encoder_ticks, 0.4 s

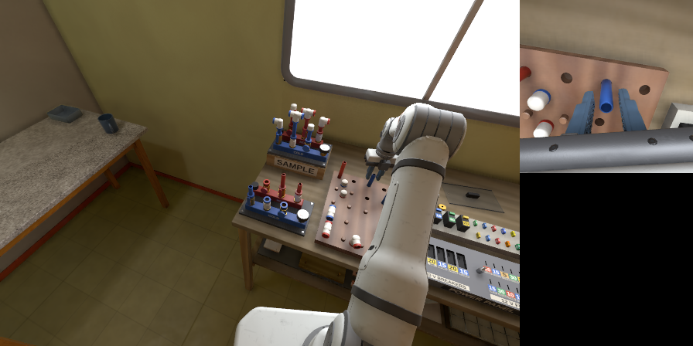R joints 21 56 71 0 53 -18, 685 -243 55, 0 0 -100, -6 -100 0, 29. Torso joints 574. Base. Camera 4 156 743, 69 5 -72, 8 -100 0
2290,2689,2853,2048,2653,1846,29,574,0,0,2048

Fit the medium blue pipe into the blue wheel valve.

2290,2688,2854,2048,2654,1846,1,574,0,0,2048
